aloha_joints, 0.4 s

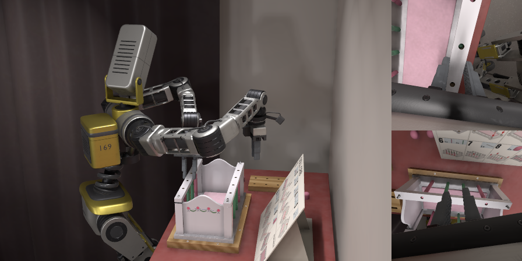R joints 119 68 -102 101 -76 102 -130, 411 -349 282, 0 1 -100, -28 -96 -1, 21. L joints 106 -18 -95 93 109 -66 -17, 210 -206 185, -14 -20 -97, -81 58 0, 25. Torso joints 369. Base. Camera -431 -1801 951, 37 87 -32, 92 -40 -3
[1.849, -0.322, -1.662, 1.629, 1.896, -1.147, -0.302, 0.23, 2.081, 1.179, -1.786, 1.757, -1.323, 1.783, -2.271, 0.19, 0.369, 0.000, 0.000, 0.000]

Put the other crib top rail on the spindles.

[1.836, -0.326, -1.677, 1.629, 1.883, -1.135, -0.299, 0.00, 2.081, 1.179, -1.786, 1.757, -1.323, 1.783, -2.271, 0.19, 0.369, 0.000, 0.000, 0.000]
